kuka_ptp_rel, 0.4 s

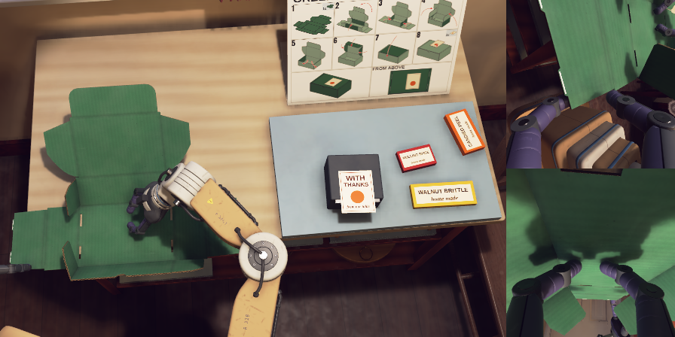R joints 104 20 -91 70 -63 29 -35, 498 -56 18, -3 59 -80, -100 -7 -1, 20, tips 0 -18 146, 0 18 147. L joints 121 69 -121 126 -33 14 -122, 386 198 11, 21 -70 -69, -15 -72 68, 35, tips 0 26 146, 0 -25 147. Torso joints 275. Base. Camera 65 -317 1389, 37 -2 -93, -3 -100 1

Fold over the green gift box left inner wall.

R: GRIP(42.0)
L: PTP_REL {A1 5.84, A2 -2.80, A3 5.52, A4 -1.40, A5 -4.76, A6 5.15, A7 7.73}
L: GRIP(34.5)
